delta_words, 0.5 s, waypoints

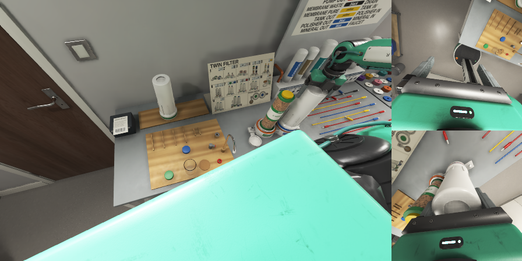R 528 488 504, -1 100 -1, 97 1 -26, 89. L -420 202 117, 0 100 0, 90 0 43, 110. Base. Head -25 57. Camera 750, 0 84 55, 100 0 0

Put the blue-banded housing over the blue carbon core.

R left 2 down 2 near 4 cw 59 tipright 1 close 10 L right 1 up 1 near 1 tipaway 0 B500500500 E500500
